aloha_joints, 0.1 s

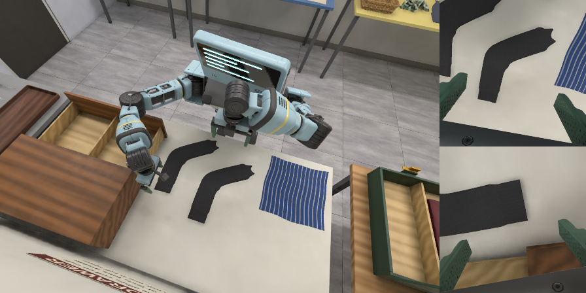R joints 137 40 -89 81 100 -102 129, 588 -261 114, -6 0 -100, 100 5 -6, 110. L joints 159 9 -75 77 -59 115 -101, 432 15 341, 0 0 -100, 0 100 0, 110. Torso joints 276. Base. Camera 840 70 969, -50 -11 -86, -29 96 5
[2.778, 0.162, -1.302, 1.344, -1.026, 2.007, -1.755, 1.00, 2.385, 0.690, -1.558, 1.406, 1.744, -1.781, 2.260, 1.00, 0.276, 0.000, 0.000, 0.000]

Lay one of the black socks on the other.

[2.749, 0.127, -1.319, 1.346, -0.950, 1.947, -1.539, 0.69, 2.343, 0.683, -1.564, 1.397, 1.717, -1.745, 2.251, 0.64, 0.276, 0.000, 0.000, 0.000]
